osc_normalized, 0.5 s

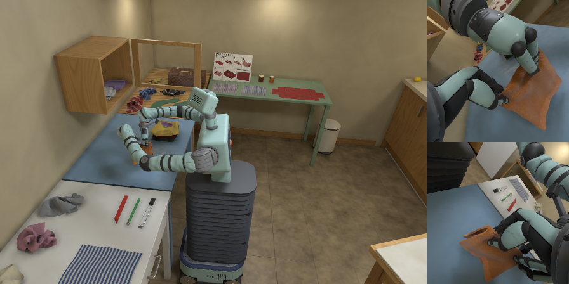R 475 -150 151, 1 -5 -100, -10 99 -5, 3, tips 12 25 105, 18 40 105, 3 42 106. L 555 -144 151, 1 -10 -100, -9 99 -10, 2, tips 13 -25 105, 18 -40 105, 3 -40 106. Base. Camera -16 1445 1227, 3 -84 -54, -100 -7 5

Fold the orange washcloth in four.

[0.002, -0.002, 0.002, -0.011, -0.002, 0.000, 1.00, 0.000, 0.000, 0.000, 0.000, 0.000, 0.000, 0.000, 0.000, 0.000, -0.001, -0.007, 0.001, -0.025, -0.003, 0.000, 1.00, 0.000, 0.000, 0.000, 0.000, 0.000, 0.000, 0.000, 0.000, 0.000, 0.000, 0.000, 0.000]
